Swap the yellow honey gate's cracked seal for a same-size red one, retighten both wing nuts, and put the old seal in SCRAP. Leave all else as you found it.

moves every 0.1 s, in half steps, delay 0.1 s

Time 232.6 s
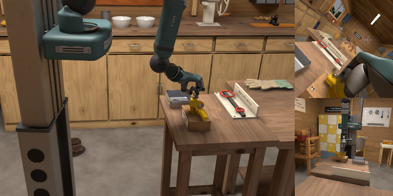C526 R554642551530595508592469524000t521544580i517551625m506543574e523512539

R492502555498486501500i500497499
R523502549500490500500i500499500
R542500527i500501500
R542500488500506500500
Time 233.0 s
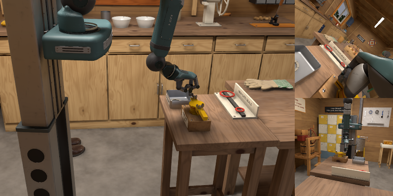C526 R551642559529595510590469531000t521544580i518545623m506543574e521513545

R527500458500512500500
R496500447500512500500
R467500454500508500500i499502501
R454500484500500500500i499500500
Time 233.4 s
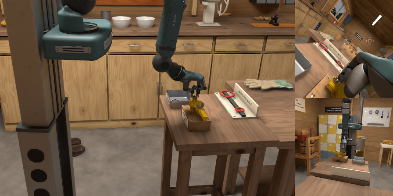C526 R557642554530595508592469525000t521544580i517548624m506543574e522512540

R456500520500492500500i500497499
R482502546498486501500
R511502556500488500500i501495498
R535500533i500497499
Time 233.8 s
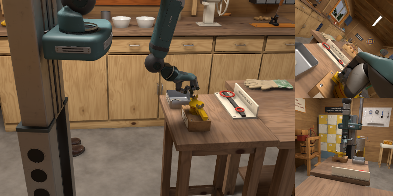C526 R550642555529595509591469529000t521544580i517549625m506543574e522513543

R543500503500502500500
R531500473500508500500
R512500459500510500500
R493500463500508500500i499503501
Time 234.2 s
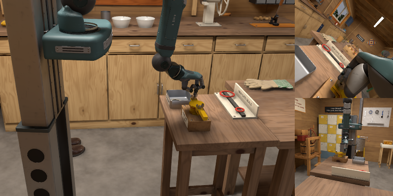C526 R557642558529595509591469528000t521544580i518543623m506543574e522513543

R480500472
R479500479500502500500i500499499
R483500486500502500500i500498499
R487502493
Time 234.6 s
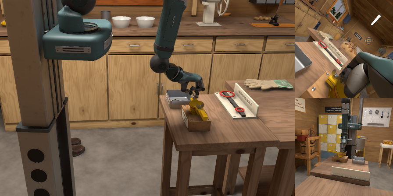C526 R555642552530595508592469524000t521544580i517551625m506543574e523513539

Ri501494498
R494500497i501493498
Ri501491497
Ri501490497
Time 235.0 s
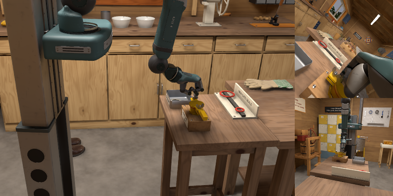C526 R554642551530595508592469524000t521544580i516552626m506543574e523513539

Ri502490496
Ri502490496
Ri502489495
R487500501i502488495
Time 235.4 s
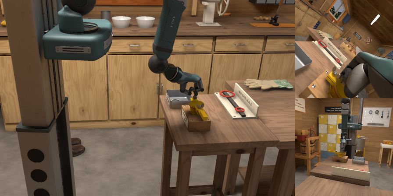C526 R554642551530595508592469524000t521544580i517549625m506543574e523513539

R480500502
R478500506500498500500i502488495
R479502507499496503500
R480502509499496503500i502486494
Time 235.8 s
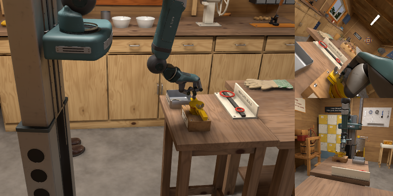C526 R552642551531595508592468524000t521544580i517549625m506543574e523513540

R484502512
R485502511i501485493
Ri501484493
Ri502485493
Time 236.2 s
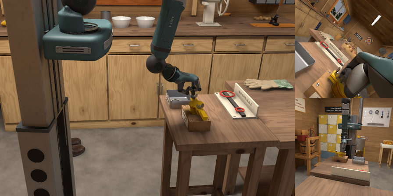C526 R551642552530595509592469525000t521544580i518549625m506543574e523513540

Ri503485493
Ri503484493
R490500506i503484493
R498500497498500501500
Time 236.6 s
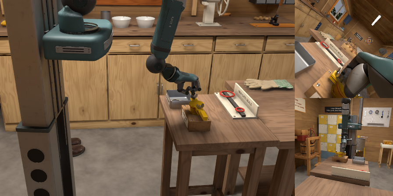C526 R551642552530595509592469525000t521544580i517549625m506543574e523513541

R507500492498502501500i503484493
R505492493500502500500i503488494
R503482496i502494496
R501474497i499502501
